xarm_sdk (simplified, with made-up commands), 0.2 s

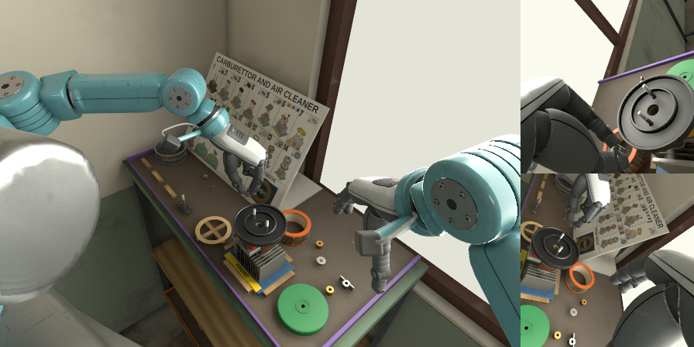R 400 -303 265, 0 0 -100, 84 54 0, 96, tips 15 -18 120, 21 111 121, 4 111 123. L 522 -82 175, 0 -7 -100, -22 97 -7, 1, tips 15 -35 125, 16 -56 126, 6 -45 63. Base. Camera 82 -282 620, 71 28 -64, 40 -92 4
right.set_servo_cartesian([400.3, -303.5, 265.0, 179.9, 0.1, 122.8])
right.set_gripper_position(850)
right.move_thumb(14.9, -17.5, 120.3)
right.move_index(21.0, 111.3, 121.5)
right.move_middle(4.0, 111.4, 122.5)
left.set_servo_cartesian([522.4, -81.6, 174.5, -175.8, -0.6, -167.4])
left.set_gripper_position(7)
left.move_thumb(15.5, -34.9, 124.5)
left.move_index(16.2, -56.3, 125.7)
left.move_middle(6.4, -45.2, 62.9)
base.move(0.0, 0.0, 0.0)

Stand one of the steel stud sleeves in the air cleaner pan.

right.set_servo_cartesian([400.4, -303.7, 265.1, 179.8, 0.1, 122.8])
right.move_thumb(15.0, -17.6, 120.3)
left.set_servo_cartesian([489.4, -121.4, 198.5, -175.7, -0.8, -167.5])
left.set_gripper_position(0)
left.move_thumb(17.3, -46.2, 121.3)
left.move_index(17.8, -45.6, 122.0)
left.move_middle(6.3, -45.2, 62.7)
base.move(-0.2, -0.1, 0.0)
